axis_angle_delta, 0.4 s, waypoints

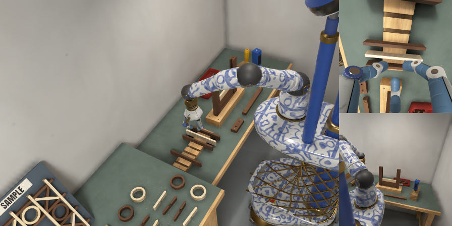R 465 261 146, 1 -8 -100, 91 -41 4, 30, tips 0 -23 146, 20 12 146, -20 11 147. Base. Camera -239 1207 1395, 49 -53 -69, -82 -55 -15

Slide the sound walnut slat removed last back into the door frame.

position: 0.0 1.8 -8.2; rotation: 0.06 -0.07 -1.00 5.9; thumb: 0.0 0.1 0.0; index: -0.1 0.0 0.0; middle: 0.0 0.0 -0.1
base: 0.0 0.0 0.0
